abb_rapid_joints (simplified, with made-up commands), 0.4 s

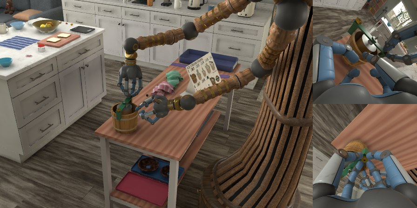R joints 37 51 -80 82 52 -88 -122, 732 -148 825, 3 10 -99, -95 31 0, 19, tips 0 -21 176, 20 0 177, 1 18 175, -20 1 176. L joints 77 -42 -57 93 52 -28 82, 682 -45 786, 92 -25 -31, 30 -8 95, 15, tips 0 1 179, 34 0 132, 0 -34 132, -34 0 132. Torso joints 415. Base. Camera 615 1502 1714, -2 -87 -50, -100 1 2
T_ROB_R: MoveAbsJ [36.9,50.6,-79.6,82.2,52.5,-87.9,-121.6], v10, fine, tool0;
T_ROB_R: g_MoveTo 19.1;
T_ROB_R: Set_thumb [0.0,-20.9,176.3];
T_ROB_R: Set_index [19.6,0.0,176.7];
T_ROB_R: Set_middle [0.8,17.8,174.9];
T_ROB_R: Set_ring [-19.6,1.1,176.5];
T_ROB_L: MoveAbsJ [76.5,-42.1,-56.7,92.5,52.3,-27.7,81.6], v10, fine, tool0;
T_ROB_L: g_MoveTo 15.3;
T_ROB_L: Set_thumb [0.0,0.5,179.0];
T_ROB_L: Set_index [33.9,0.2,132.3];
T_ROB_L: Set_middle [0.0,-34.4,131.9];
T_ROB_L: Set_ring [-34.3,0.2,132.1];
Set_torso [414.8];
Set_base [0.0,0.0,0.0];

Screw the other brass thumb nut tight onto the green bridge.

T_ROB_R: MoveAbsJ [36.9,50.5,-79.5,82.2,52.4,-88.0,-121.3], v10, fine, tool0;
T_ROB_R: g_MoveTo 23.0;
T_ROB_R: Set_thumb [0.0,-23.0,176.1];
T_ROB_R: Set_index [22.6,0.0,176.7];
T_ROB_R: Set_middle [1.8,19.8,175.0];
T_ROB_R: Set_ring [-22.6,2.1,176.5];
T_ROB_L: MoveAbsJ [76.6,-42.1,-56.7,92.4,52.2,-27.7,81.7], v10, fine, tool0;
T_ROB_L: g_MoveTo 11.5;
T_ROB_L: Set_thumb [0.0,-3.3,176.8];
T_ROB_L: Set_index [33.6,0.3,132.9];
T_ROB_L: Set_middle [0.1,-34.5,131.8];
T_ROB_L: Set_ring [-34.4,0.2,132.0];
Set_base [0.0,-0.1,0.0];
